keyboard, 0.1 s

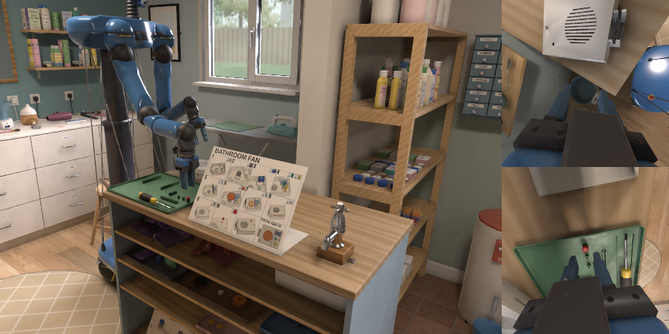R -253 558 1501, 0 100 0, -59 0 -81, 30. L -266 500 2050, 31 88 -37, -84 43 32, 52. Base. Camera 639, 1 30 95, 100 -2 0

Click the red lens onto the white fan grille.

R> f5
